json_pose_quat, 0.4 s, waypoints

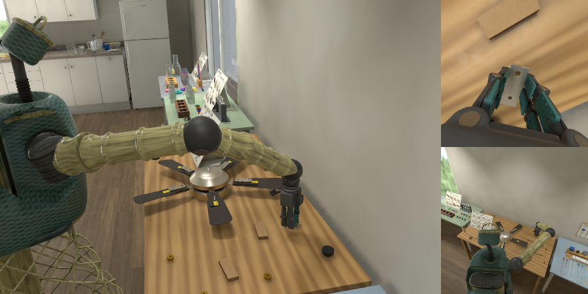R 838 -548 831, 1 -1 -100, 95 32 1, 31. Base. Camera -88 -1488 1708, 50 78 -39, 83 -56 -4
{"arm": {"position": [0.838, -0.548, 0.831], "rotation": [0.008, 0.585, 0.811, 0.002], "gripper": 0.031}, "base": [0.000, 0.000, 0.000]}

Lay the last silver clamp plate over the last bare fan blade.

{"arm": {"position": [0.783, -0.419, 0.862], "rotation": [0.003, 0.684, 0.729, 0.002], "gripper": 0.021}}
